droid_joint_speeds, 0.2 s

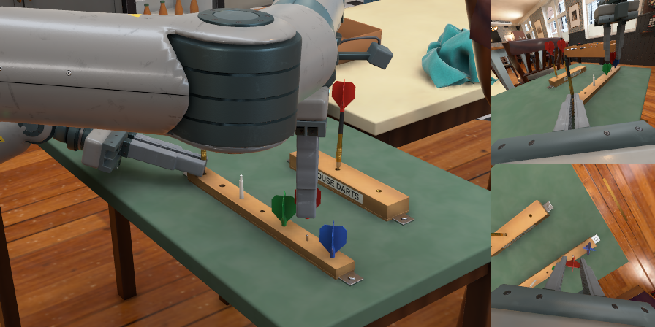R joints 87 40 -93 93 -93 86 88, 649 -243 927, 0 0 -100, -57 -82 0, 33. L joints 5 13 -25 120 -157 43 -6, 608 10 881, 77 -59 -26, -61 -80 1, 6. Torso joints 721. Base. Camera 156 -1024 1432, 41 80 -44, 88 -47 -2

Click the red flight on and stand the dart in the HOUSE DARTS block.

[0.18, -0.01, 0.09, 0.03, 0.15, 0.19, -0.64, 1.00, 0.00, 0.00, 0.00, 0.00, 0.00, 0.00, 0.00, 1.00, 0.000, 0.000, 0.000, 0.00]
